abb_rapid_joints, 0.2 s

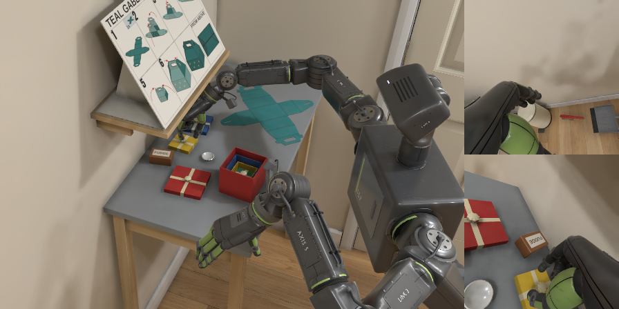R joints 62 82 -66 84 101 -45 -22, 510 -490 908, 11 4 -99, 95 29 11, 17, tips 15 24 124, 15 70 126, 6 43 74, -10 40 66, -21 39 59. L joints 106 48 -73 117 78 -97 66, 453 167 1114, 0 0 -100, -100 0 0, 96, tips 15 12 123, 21 -106 124, 4 -106 125, -13 -107 122, -28 -104 102. Torso joints 378. Base. Camera 573 978 2086, -11 -75 -65, -99 10 5
T_ROB_R: MoveAbsJ [62.2,81.6,-66.0,84.3,101.2,-44.6,-21.6], vmax, fine, tool0;
T_ROB_R: g_MoveTo 17.5;
T_ROB_R: Set_thumb [15.4,24.0,124.2];
T_ROB_R: Set_index [15.0,69.5,125.7];
T_ROB_R: Set_middle [6.3,43.3,74.2];
T_ROB_R: Set_ring [-9.5,40.4,65.8];
T_ROB_R: Set_little [-21.0,39.2,59.3];
T_ROB_L: MoveAbsJ [105.6,48.0,-73.1,116.7,77.7,-96.9,65.9], vmax, fine, tool0;
T_ROB_L: g_MoveTo 96.0;
T_ROB_L: Set_thumb [15.1,12.0,123.1];
T_ROB_L: Set_index [21.1,-105.6,124.2];
T_ROB_L: Set_middle [4.0,-106.2,125.3];
T_ROB_L: Set_ring [-12.5,-106.9,121.5];
T_ROB_L: Set_little [-28.1,-104.4,102.2];
Set_torso [378.3];
Set_base [0.0,0.0,0.0];

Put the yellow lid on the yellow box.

T_ROB_R: MoveAbsJ [67.9,75.4,-68.7,73.5,100.6,-52.4,-26.0], vmax, fine, tool0;
T_ROB_R: Set_thumb [15.4,23.8,124.2];
T_ROB_R: Set_index [14.9,69.0,125.7];
T_ROB_R: Set_middle [6.2,43.4,74.5];
T_ROB_R: Set_ring [-9.6,40.5,65.3];
T_ROB_R: Set_little [-20.8,39.1,59.5];
T_ROB_L: MoveAbsJ [105.9,48.0,-72.9,116.6,78.0,-97.1,65.8], vmax, fine, tool0;
Set_torso [376.4];
